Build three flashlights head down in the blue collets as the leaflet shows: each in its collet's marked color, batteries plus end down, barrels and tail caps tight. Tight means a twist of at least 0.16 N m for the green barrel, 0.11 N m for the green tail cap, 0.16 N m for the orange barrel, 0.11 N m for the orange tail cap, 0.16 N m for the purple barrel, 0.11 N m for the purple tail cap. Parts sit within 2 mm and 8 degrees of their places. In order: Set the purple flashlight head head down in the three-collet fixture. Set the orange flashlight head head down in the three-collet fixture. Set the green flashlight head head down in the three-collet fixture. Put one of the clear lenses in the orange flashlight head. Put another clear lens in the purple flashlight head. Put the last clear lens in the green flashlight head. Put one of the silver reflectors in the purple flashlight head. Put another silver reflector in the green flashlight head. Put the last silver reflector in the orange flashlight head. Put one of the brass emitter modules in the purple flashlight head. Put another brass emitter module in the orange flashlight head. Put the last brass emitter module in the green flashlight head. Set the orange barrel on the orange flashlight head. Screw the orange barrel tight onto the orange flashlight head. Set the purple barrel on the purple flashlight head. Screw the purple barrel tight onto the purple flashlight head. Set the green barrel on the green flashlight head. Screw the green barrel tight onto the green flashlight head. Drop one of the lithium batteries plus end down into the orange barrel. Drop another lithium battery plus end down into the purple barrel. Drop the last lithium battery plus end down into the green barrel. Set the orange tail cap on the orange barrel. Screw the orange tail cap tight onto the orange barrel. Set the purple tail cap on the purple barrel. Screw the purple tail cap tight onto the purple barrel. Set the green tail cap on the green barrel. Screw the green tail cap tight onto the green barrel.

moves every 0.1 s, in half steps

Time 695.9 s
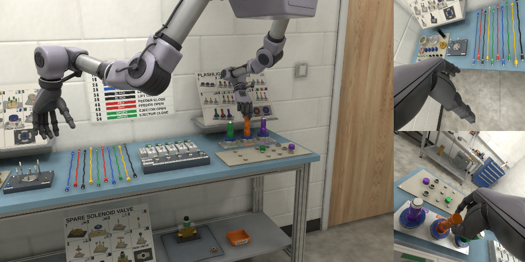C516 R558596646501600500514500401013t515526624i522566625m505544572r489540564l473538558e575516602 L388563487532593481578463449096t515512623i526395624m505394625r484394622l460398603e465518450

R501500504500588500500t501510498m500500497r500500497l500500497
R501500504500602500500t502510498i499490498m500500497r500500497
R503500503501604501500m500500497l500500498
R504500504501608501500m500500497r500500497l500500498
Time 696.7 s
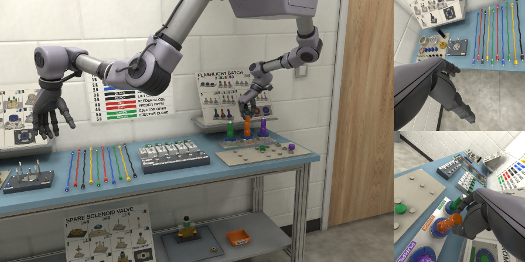C516 R558596648502600499403501476013t514527624i522565625m505544565r488541557l473538553e615512596 L388563487532593481578463449096t515512623i526395624m505394625r484394622l460398603e465518450

R506502500501606501500
R506502500501600501500m500501498r500501499l500501498
R504502499503592503500
R503500497504588502500
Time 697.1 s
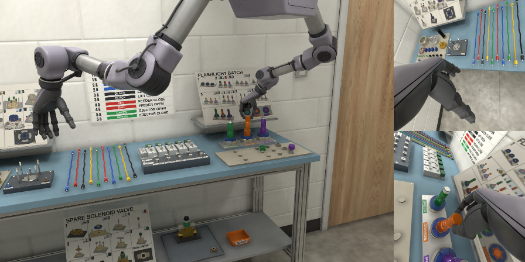C516 R559596648500600499410501543013t514527624i522565625m505545563r488542556l472539551e627512585 L388563487532593481578463449096t515512623i526395624m505394625r484394622l460398603e465518450

R502500496503586500500
R502502496503586500500
R502502496503592500500
R502502496503600497500
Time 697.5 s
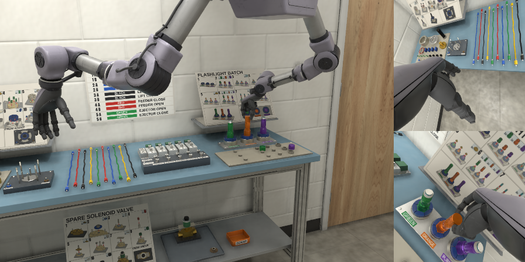C516 R560596647499600499452501588013t514527624i522565625m505545563r488542556l472539551e624519570 L388563487532593481578463449096t515512623i526395624m505394625r484394622l460398603e465518450

R500502494503608497500
R499502496501610499500
R499500496501608499500
R500500497500606497500
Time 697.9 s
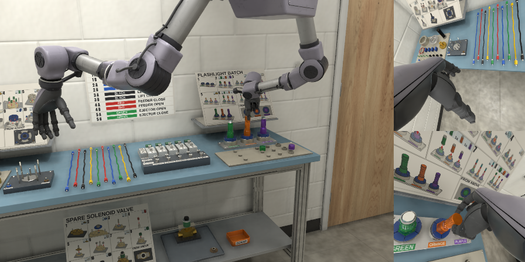C516 R560596646499600499525501597013t514527624i522565625m505545563r488542556l472539551e609528563 L388563487532593481578463449096t515512623i526395624m505394625r484394622l460398603e465518450

R499500496502594496500
R497500497502572496500
R500500497500542497500
hold
